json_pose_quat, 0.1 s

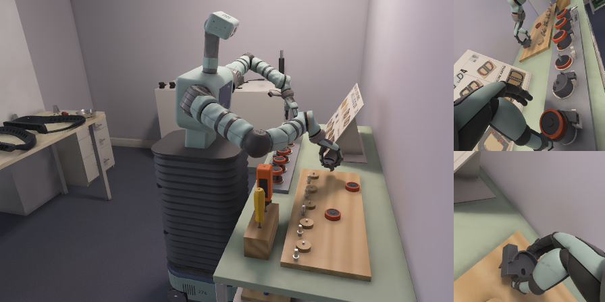R 561 -101 78, 1 -1 -100, 100 7 1, 34, tips 13 14 105, 20 61 105, 5 60 106. L 364 297 119, 0 -1 -100, -71 71 -1, 66, tips 13 0 105, 20 -78 106, 5 -79 106. Base. Camera 542 -1339 661, -29 87 -40, 96 29 -5
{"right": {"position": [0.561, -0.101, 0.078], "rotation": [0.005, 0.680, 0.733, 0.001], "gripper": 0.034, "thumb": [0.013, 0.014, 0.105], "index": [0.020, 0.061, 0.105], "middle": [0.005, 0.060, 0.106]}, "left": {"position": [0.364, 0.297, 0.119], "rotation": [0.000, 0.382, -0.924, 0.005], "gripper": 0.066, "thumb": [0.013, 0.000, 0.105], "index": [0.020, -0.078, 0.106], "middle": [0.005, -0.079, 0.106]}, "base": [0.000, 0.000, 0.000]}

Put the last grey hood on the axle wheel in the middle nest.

{"right": {"position": [0.549, -0.089, 0.108], "rotation": [0.005, 0.631, 0.776, 0.001], "gripper": 0.019, "thumb": [0.014, 0.036, 0.100], "index": [0.019, 0.051, 0.103], "middle": [0.004, 0.049, 0.102]}, "left": {"position": [0.364, 0.297, 0.120], "index": [0.020, -0.079, 0.105]}}
